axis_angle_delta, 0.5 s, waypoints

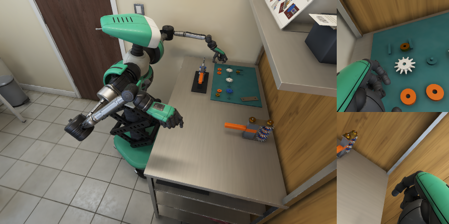R 414 -404 253, 31 1 -95, 95 0 31, 39, tips 15 10 125, 16 84 126, 7 44 74, -10 40 66, -21 39 59. L 554 515 52, 10 -31 -94, -95 -30 0, 26, tips 16 -18 106, 16 -76 108, 6 -44 74, -10 -40 66, -22 -39 60. Base. Camera 542 -860 815, -21 67 -71, 96 30 -1

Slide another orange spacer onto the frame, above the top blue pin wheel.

right position: 0.0 0.0 -0.1; rotation: -0.06 0.97 -0.23 0.3; gripper: 4.0; thumb: 0.0 0.0 0.0; index: 0.0 0.0 0.0; middle: 0.0 0.0 0.0; ring: 0.0 0.0 0.0; little: 0.0 0.0 0.0
left position: 0.5 0.4 -0.6; rotation: 0.52 -0.81 0.28 0.5; thumb: 0.0 0.0 0.0; index: 0.0 0.0 0.0; middle: 0.0 0.0 0.0; ring: 0.0 0.0 -0.1; little: 0.0 0.0 0.0
base: 0.0 0.0 0.0
